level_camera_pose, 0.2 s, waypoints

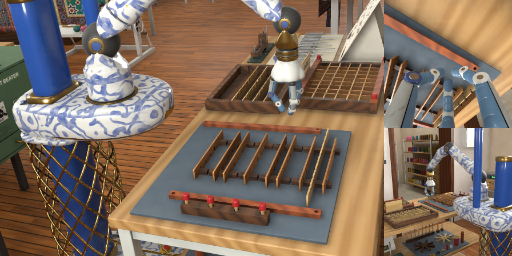R 208 579 1253, -1 100 0, 92 1 -38, 15, tips 0 -15 146, 13 8 146, -14 8 146. Base. Camera 671, -5 44 90, 99 12 0
R552645563499600500592501462015t500500500i500500500m500500500 B500500500

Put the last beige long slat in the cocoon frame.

R555645549499600500592501462015
